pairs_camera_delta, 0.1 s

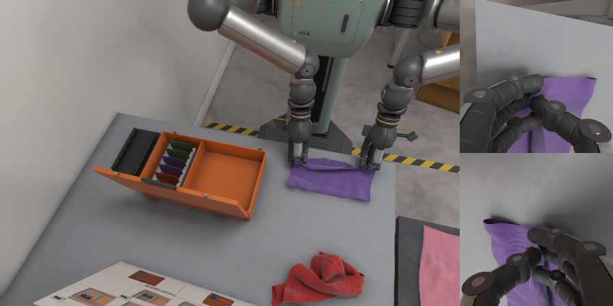R 216 20 998, 6 85 52, 23 -52 82, 0, tips 0 -4 143, 23 1 144, 0 12 148, -23 1 144. L 433 39 965, -5 83 55, -22 53 -82, 0, tips 0 3 142, 23 -2 144, 0 -12 148, -23 -2 144. Base. Camera 896, -9 -55 -83

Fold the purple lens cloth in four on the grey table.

R: position x=+2 y=-1 z=+10 rotation rx=-0.5 ry=-0.3 rz=+0.3 thumb thumb_x=+0 thumb_y=+8 thumb_z=-4 index index_x=+0 index_y=+1 index_z=+0 middle middle_x=+0 middle_y=-11 middle_z=-4 ring ring_x=+0 ring_y=+0 ring_z=-1 | L: position x=+2 y=+1 z=+7 rotation rx=-0.4 ry=+0.1 rz=+0.0 thumb thumb_x=+0 thumb_y=-6 thumb_z=-3 index index_x=+0 index_y=+0 index_z=+0 middle middle_x=+0 middle_y=+11 middle_z=-4 ring ring_x=+0 ring_y=+0 ring_z=+0 | base forward=+0 left=+0 turn_left=+0.0
